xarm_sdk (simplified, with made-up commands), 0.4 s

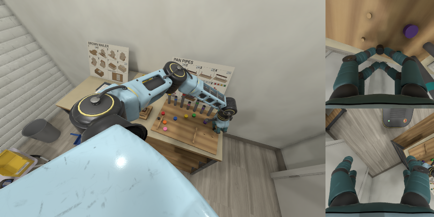R 365 -264 406, 0 0 -100, 0 100 0, 112, tips 19 -66 131, 19 66 131, -19 66 131, -19 -66 131. L 561 95 50, 14 -11 -98, 60 80 0, 13, tips 19 15 130, 19 -15 130, -19 -7 129, -19 6 129. Base. Head 52 53. Camera 100 57 664, 37 48 -80, 79 -61 0
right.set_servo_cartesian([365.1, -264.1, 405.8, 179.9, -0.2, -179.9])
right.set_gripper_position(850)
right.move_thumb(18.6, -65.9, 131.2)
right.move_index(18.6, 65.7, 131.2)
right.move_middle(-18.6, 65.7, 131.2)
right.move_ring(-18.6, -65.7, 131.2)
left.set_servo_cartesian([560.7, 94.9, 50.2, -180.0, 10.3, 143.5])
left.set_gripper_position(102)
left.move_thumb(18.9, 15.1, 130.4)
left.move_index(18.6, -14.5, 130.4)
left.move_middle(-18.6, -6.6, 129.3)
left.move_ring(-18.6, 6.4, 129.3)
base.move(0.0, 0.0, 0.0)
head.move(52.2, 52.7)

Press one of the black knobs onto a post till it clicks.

right.set_servo_cartesian([364.6, -263.3, 406.1, 179.9, -0.1, -179.9])
left.set_servo_cartesian([499.1, 189.9, 94.7, -179.8, 10.2, 143.4])
left.set_gripper_position(0)
left.move_thumb(19.0, 6.3, 127.0)
left.move_index(18.6, -1.4, 125.3)
left.move_middle(-18.6, 3.8, 125.0)
left.move_ring(-18.6, -4.0, 125.0)
base.move(-0.1, 0.0, 0.0)
head.move(52.1, 52.7)
